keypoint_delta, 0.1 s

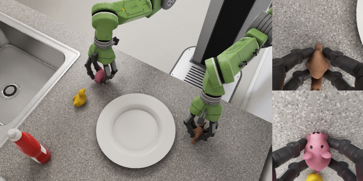R -142 800 499, -16 95 -26, 84 0 -53, 26, tips 18 -21 147, 18 21 147, -18 21 147, -18 -20 146. L 201 798 274, -8 92 -38, -88 11 46, 10, tips 19 14 147, 18 -12 146, -18 -12 146, -18 13 147. Camera 827, -1 88 48, 100 1 0

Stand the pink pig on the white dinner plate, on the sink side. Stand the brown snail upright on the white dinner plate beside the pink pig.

R501495500512500492486500509t500505499i500493498m500493498r500506498 L501494500508499496491501505t500496498i500506498m500506498r500493498
